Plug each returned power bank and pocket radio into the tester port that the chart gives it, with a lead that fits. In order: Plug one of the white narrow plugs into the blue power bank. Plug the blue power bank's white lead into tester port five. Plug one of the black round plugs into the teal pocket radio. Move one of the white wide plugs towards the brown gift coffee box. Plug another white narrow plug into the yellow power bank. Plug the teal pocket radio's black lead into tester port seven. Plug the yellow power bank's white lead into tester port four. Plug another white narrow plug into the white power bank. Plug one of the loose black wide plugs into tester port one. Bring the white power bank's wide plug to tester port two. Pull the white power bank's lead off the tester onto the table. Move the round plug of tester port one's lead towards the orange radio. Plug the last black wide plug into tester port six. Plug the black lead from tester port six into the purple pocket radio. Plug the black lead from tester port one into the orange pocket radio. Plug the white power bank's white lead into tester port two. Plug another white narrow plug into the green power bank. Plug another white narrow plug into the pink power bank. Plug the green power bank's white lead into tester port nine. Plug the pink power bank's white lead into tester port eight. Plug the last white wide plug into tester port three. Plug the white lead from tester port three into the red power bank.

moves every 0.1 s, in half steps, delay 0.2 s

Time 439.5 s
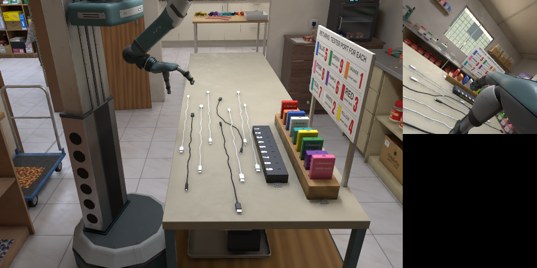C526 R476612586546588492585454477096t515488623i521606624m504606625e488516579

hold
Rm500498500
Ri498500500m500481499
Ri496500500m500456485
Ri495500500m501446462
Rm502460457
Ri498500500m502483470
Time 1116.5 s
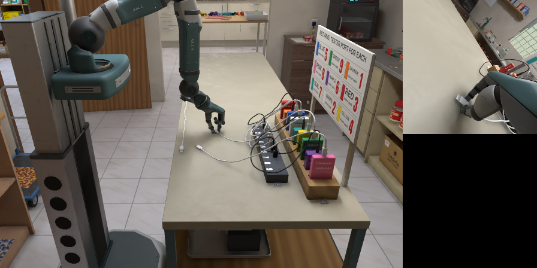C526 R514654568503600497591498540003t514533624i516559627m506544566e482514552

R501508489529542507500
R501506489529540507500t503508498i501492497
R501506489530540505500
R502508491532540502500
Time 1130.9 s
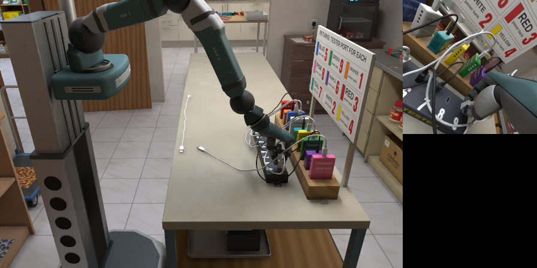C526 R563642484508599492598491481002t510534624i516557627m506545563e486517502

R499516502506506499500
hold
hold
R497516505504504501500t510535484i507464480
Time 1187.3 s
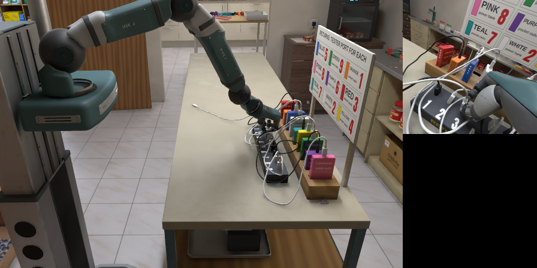C526 R563642540506595532600492503003t516533625i517557626m506545563e486523499

hold
hold
hold
hold
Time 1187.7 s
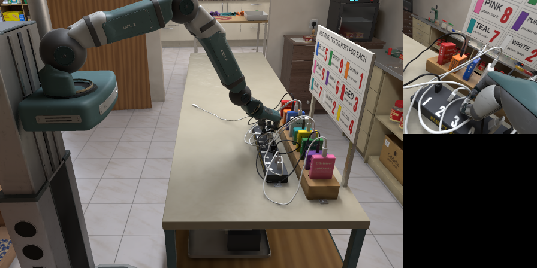C526 R563643539506595531600492504003t516533625i516557626m507545563e487523499

hold
R500512498
R500514500499500502500
R499518502497498505500
R499520502497498505500
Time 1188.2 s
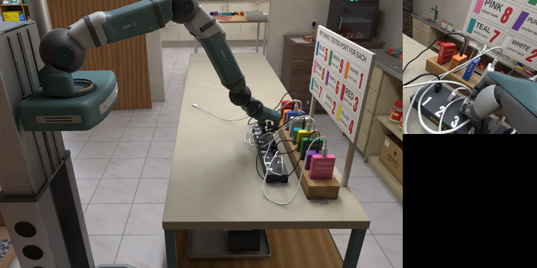C526 R563643539506595531600492504003t516533625i516557626m507545563e487524499

R498520500497498503500
hold
hold
hold
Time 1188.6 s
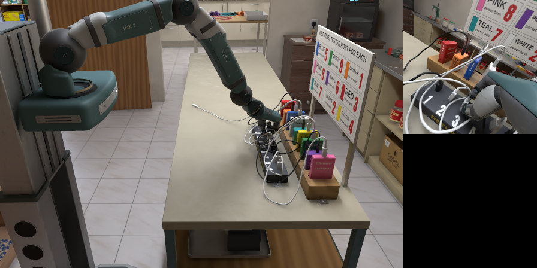C526 R563644540504596529600494506003t516533625i516557626m507545563e487525500

R498510499t503536483
R498504499t502527489i505475488m500500502
Rt500508497i501495497m500500504
Rt499494500i499510500m500498508
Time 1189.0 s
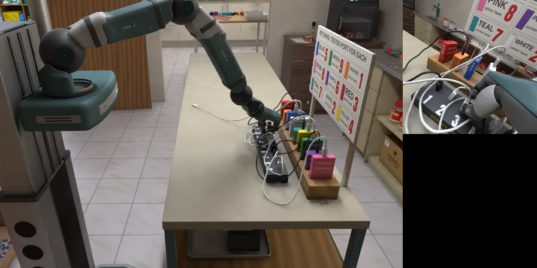C526 R563644540504596529600494506003t516533625i516557626m507545563e487524500

Rt499491500i499512500m500499509
R500502500t498490500i499512500m500500508
R501490498t499495500i499510500
R500480494t500499500i499508500m499501504
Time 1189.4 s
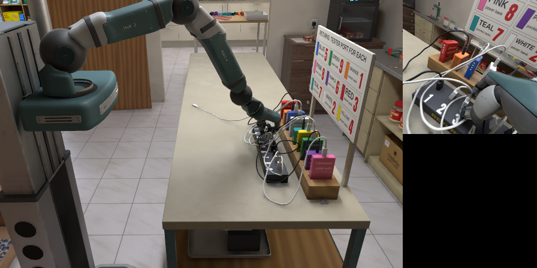C526 R563644540504596529600494506014t515525624i516566625m507543573e487524500

R499474494502502501500m499500501
R499472496502504501500t500501500i499505500m500500499
R502474500505506503500
R503474505507510504500
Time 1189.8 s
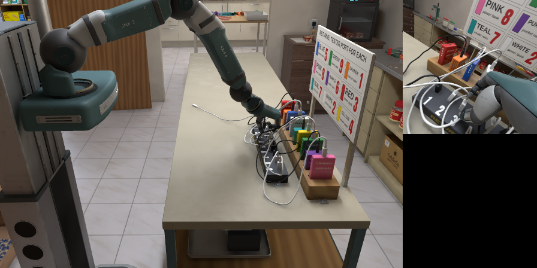C526 R562640539503596529600495505018t515524624i516571625m506544576e485520499

R502476510510512508500i499502500
R501478512510512508500i499499501
R500486508507508504500i500496501
hold
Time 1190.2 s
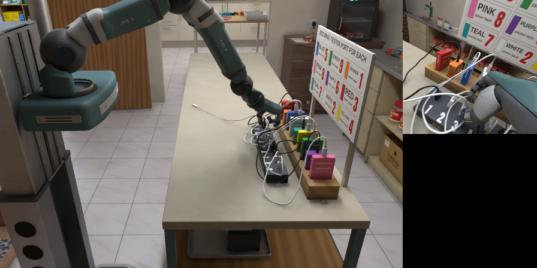C526 R563634541502594535600499497019t515525624i515573625m506544575e484516499

R500500500i500497500
R500500502
hold
hold
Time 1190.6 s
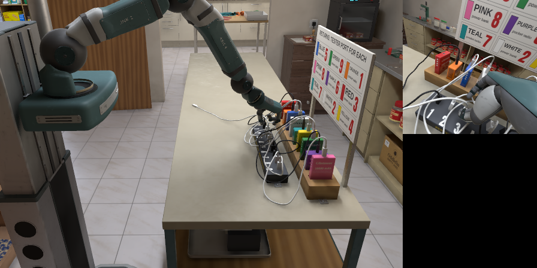C526 R563634541501593536600500496017t515525624i515569626m506544575e484516499

R500500498
R500494500t500499500i500501500
R502480501
R505476505
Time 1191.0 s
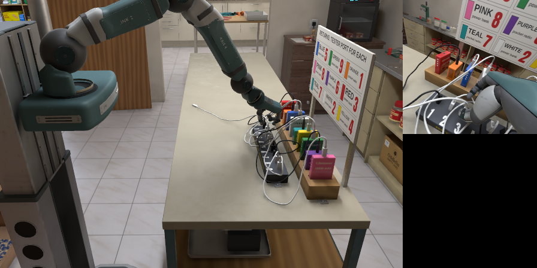C526 R563633541501593536600500496017t515525624i515569626m506544575e484516499

R507480511500498500500
R507490511
hold
R500500502
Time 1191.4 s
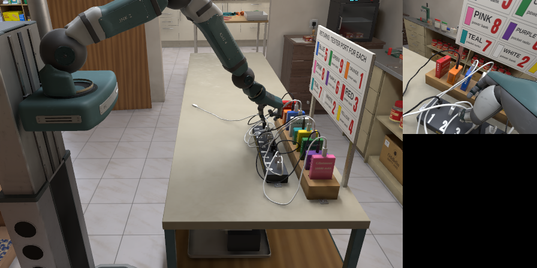C526 R564629543501593536600500496018t515524624i515570626m506544575e483514499

hold
hold
R501516506t500501500i500499500
R501532512500498500500
R501536514
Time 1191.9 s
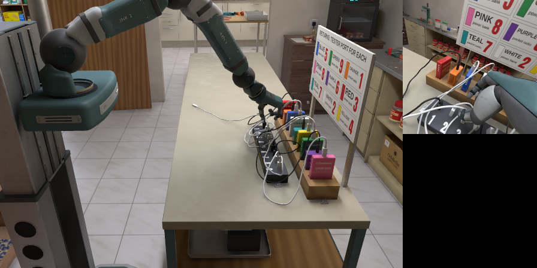C526 R564631544501593536600500497018t515524624i515570626m506544575e483515500

R501534512500498500500
R500528508
R500522506
R498520507500498500500
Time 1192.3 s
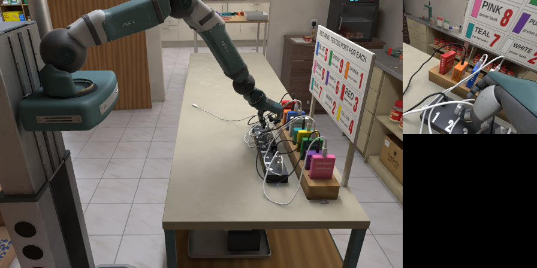C526 R564638547500593536600500498017t515525624i515569626m506544575e485521502

R500518508
R500518508
R500518506
R499512504
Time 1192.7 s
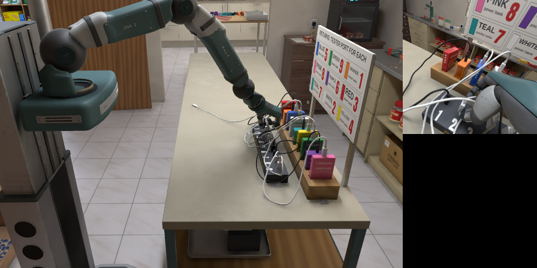C526 R564642548500593536600501499017t515525624i515569626m506544574e486525503

Rm500499500
hold
hold
Rm499500501
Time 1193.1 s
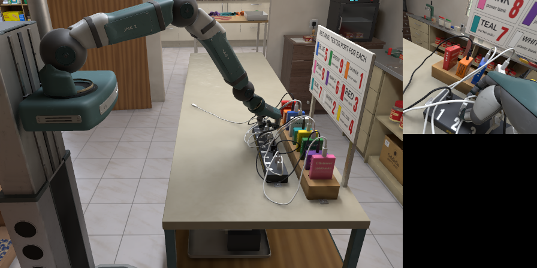C526 R564643549500593536600501499016t515525624i515569626m507543574e486526503

Rt500505500i500493500
Rm500500501
Rt500505500i501492499
Rt500504500i501492499
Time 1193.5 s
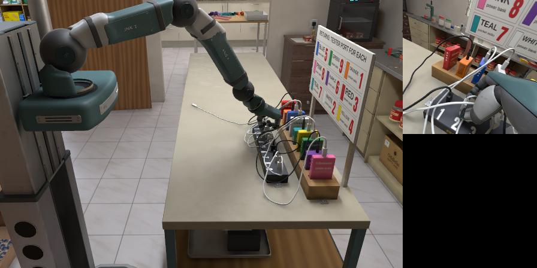C526 R564643549500593536600501499010t515528624i515564626m506543574e486526503

Rt500499500i501494500
Rt500499500i500496500
Rt500504499i500497499
Rt501510498i501493497m500500498
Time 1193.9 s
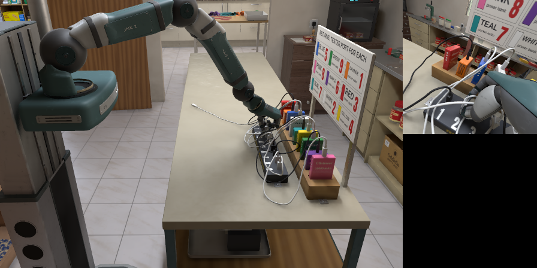C526 R564643549500593536600501499007t515529625i516558626m506543574e486526503

Rt501511498i502492497m500500497
Ri501493498m500500497
Rm500500497
Ri501492498m500500497
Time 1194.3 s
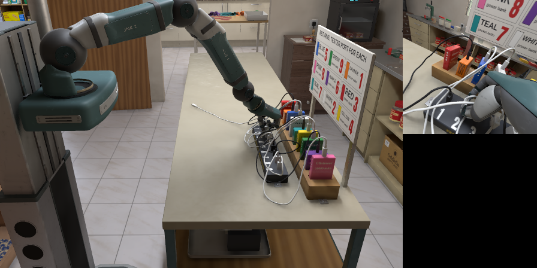C526 R564643549500593536600501499004t515531625i516557625m506544571e486526503

Rm500500497
R498500500
R496500501t500510497i501491497m500500497
R496500501500498498500
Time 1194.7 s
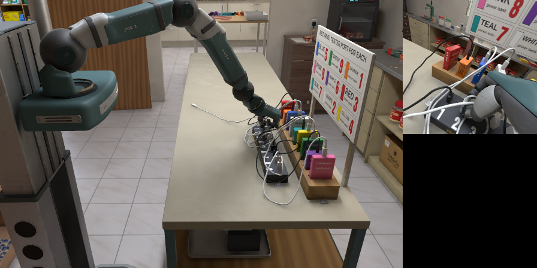C526 R564643549500593536600501499004t515531625i516558626m506544568e486526503

hold
R500500500500500500500m500500497
hold
hold
hold
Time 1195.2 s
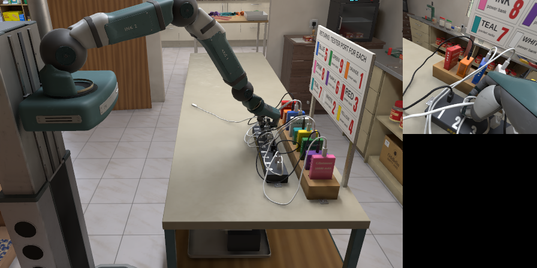C526 R564643549500593536600500500004t515531624i516557626m507544564e486526503

hold
Rm500501499
hold
hold
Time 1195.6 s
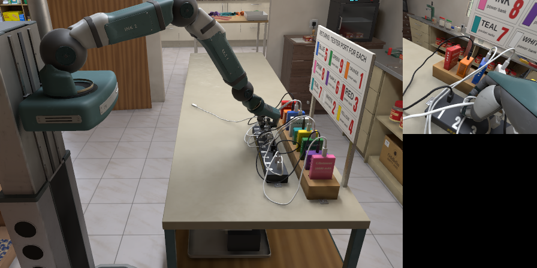C526 R564643549500593536600500500005t515531624i516557626m507545563e486526503

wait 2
Rt502517495i503485494m500499501
R500504498502502500500t503526491i505476489
R500506498504504499500t503530488i505472486
R498508499m500500499
R500512498
R500514498
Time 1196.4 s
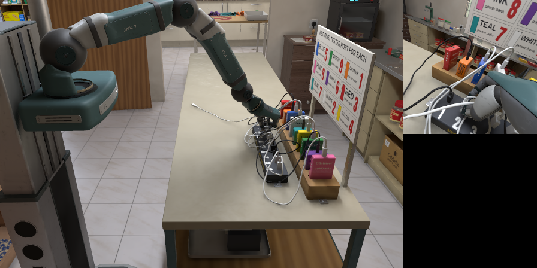C526 R564644549501593538600499498003t515532624i517557625m507545564e486527503

hold
R498512500
hold
hold
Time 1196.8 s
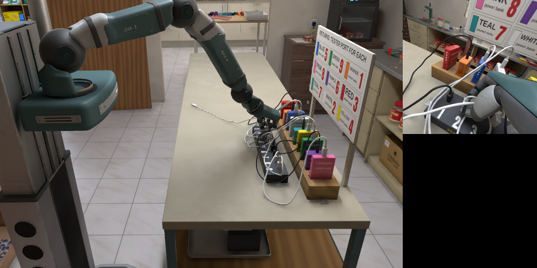C526 R564644549502592538600499498003t515532624i517557625m507545563e486527503

R500514500500502502500t504533485i505469483
R500516500502502501500t504534485i505468483
R500518500
R500520500
hold
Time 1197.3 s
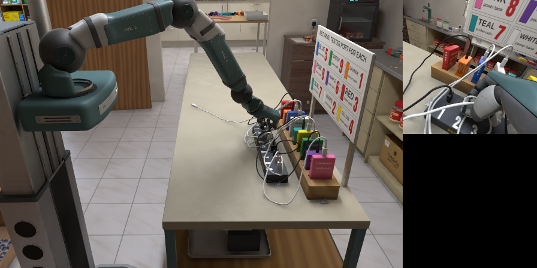C526 R564644549502592539600499497003t515532624i517556625m507545563e486527503

hold
R500514500499500502500t504533486i505470484
R498508500497498503500t504531487i505471486
R498504500
R498500500498498500500t503530488i505472487
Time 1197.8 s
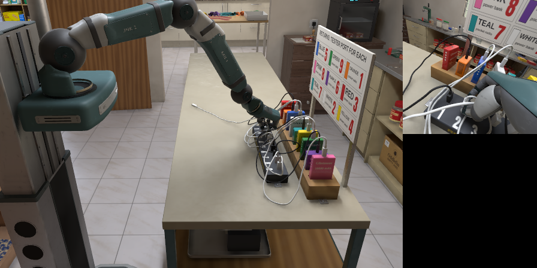C526 R564644549501592539600500497003t515532624i517556625m507545563e486527503

R498498500498498500500
hold
hold
Rt504529489
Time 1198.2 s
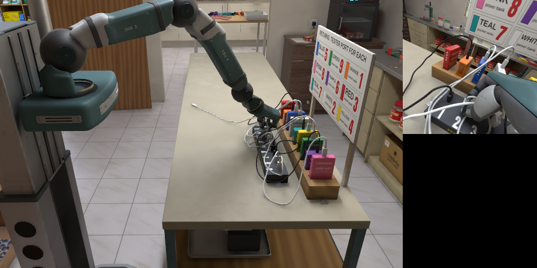C526 R564644549500593537600500498003t514533624i516557626m507545563e486526503

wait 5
R500498498
R500496498
hold
hold
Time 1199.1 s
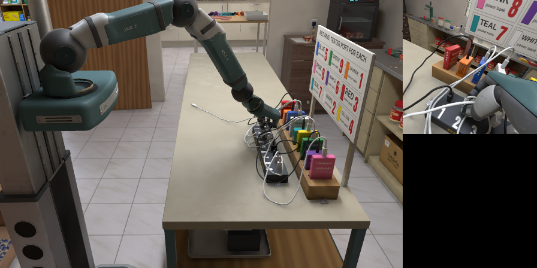C526 R564644549500593537600500498003t514532625i516557626m507545563e486526503

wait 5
R498498500t504526490i505476489
R498502500t502513495i502490495m500499504
Rt501497499i500507499m500497506
Rt501491500i499513500m500499506
Rt501490500i499514500m500500504
